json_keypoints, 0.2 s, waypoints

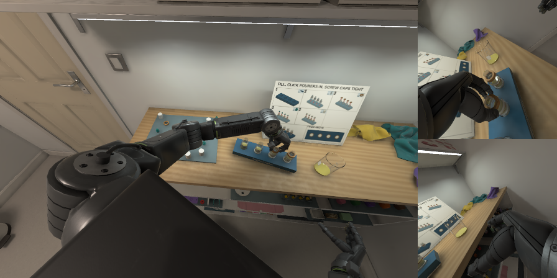R 411 -272 919, 77 54 -34, 57 -82 -1, 81, tips 13 -10 103, 18 89 104, 4 90 105, -11 90 102, -24 88 86. L 583 0 937, 1 0 -100, -61 79 0, 28, tips 12 -16 105, 21 -57 106, 5 -58 105, -8 -36 47, -18 -35 43. Base. Head 36 52. Camera 113 43 1473, 50 36 -79, 59 -81 0
{"right": {"points": [318.8, -337.0, 959.4, 382.6, -231.1, 919.1, 440.1, -313.6, 918.5], "thumb": [12.6, -10.2, 102.9], "index": [17.8, 89.0, 104.3], "middle": [3.7, 89.6, 105.3], "ring": [-11.1, 89.8, 102.1], "little": [-23.6, 87.7, 85.8]}, "left": {"points": [581.9, -0.6, 1057.3, 568.2, 19.0, 937.3, 597.9, -19.4, 937.4], "thumb": [12.1, -16.3, 104.9], "index": [20.8, -56.7, 105.5], "middle": [5.2, -58.1, 104.8], "ring": [-8.1, -35.7, 47.1], "little": [-18.4, -35.3, 42.9]}, "base": [0.0, 0.0, 0.000], "head": [0.626, 0.910]}

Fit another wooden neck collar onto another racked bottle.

{"right": {"points": [318.8, -337.1, 959.4, 382.7, -231.2, 919.0, 440.1, -313.8, 918.5], "middle": [3.7, 89.8, 105.3], "little": [-23.6, 87.8, 85.9]}, "left": {"points": [582.4, -0.4, 1067.6, 567.9, 20.2, 947.5, 599.1, -20.1, 947.7], "thumb": [12.1, -15.3, 104.9], "index": [20.6, -58.2, 105.4], "middle": [5.1, -59.7, 104.6], "ring": [-8.1, -35.8, 46.9], "little": [-18.2, -35.3, 43.0]}, "base": [-0.1, 0.0, 0.000]}
